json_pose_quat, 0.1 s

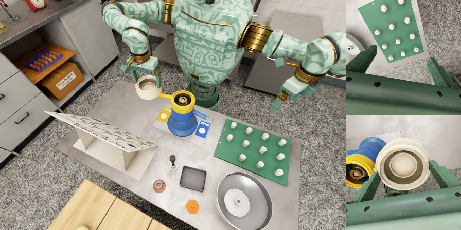R 491 -40 281, -1 -1 -100, 26 -97 0, 100. L 309 460 298, 0 1 -100, -92 40 0, 103. Base. Camera 827 360 758, -44 -36 -82, -58 81 -4
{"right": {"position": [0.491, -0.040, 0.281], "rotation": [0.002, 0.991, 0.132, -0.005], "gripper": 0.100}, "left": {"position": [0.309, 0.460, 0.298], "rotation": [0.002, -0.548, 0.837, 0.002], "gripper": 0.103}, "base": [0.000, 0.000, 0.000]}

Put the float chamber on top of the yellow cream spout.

{"right": {"position": [0.472, 0.010, 0.284], "rotation": [0.000, 0.991, 0.133, -0.004], "gripper": 0.090}, "left": {"rotation": [0.001, -0.548, 0.836, 0.002]}}
